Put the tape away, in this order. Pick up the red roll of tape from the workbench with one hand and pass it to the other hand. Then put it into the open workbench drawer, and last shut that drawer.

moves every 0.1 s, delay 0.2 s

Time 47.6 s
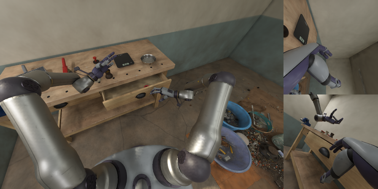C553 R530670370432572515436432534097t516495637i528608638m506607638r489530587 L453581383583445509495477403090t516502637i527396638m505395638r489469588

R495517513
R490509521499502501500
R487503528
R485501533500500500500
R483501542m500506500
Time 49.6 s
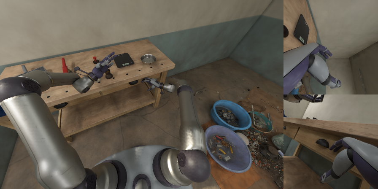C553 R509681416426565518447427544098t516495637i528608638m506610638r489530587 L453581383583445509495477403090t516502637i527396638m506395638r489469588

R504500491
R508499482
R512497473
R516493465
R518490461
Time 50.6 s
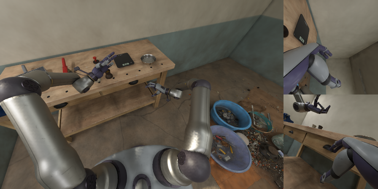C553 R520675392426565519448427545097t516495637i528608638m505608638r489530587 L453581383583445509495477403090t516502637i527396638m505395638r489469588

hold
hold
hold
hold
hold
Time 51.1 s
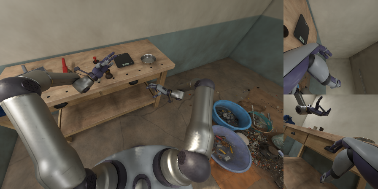C553 R521675390426565518447427544097t516495637i528608638m505608638r489530587 L453581383583445509495477403090t516502637i527396638m505395638r489469588

hold
hold
hold
hold
hold
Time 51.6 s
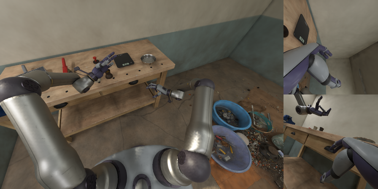C553 R521675390426565518447427544097t516495637i528608638m506608638r489530587 L453581383583445509495477403090t516502637i527396638m506395638r489469588

done
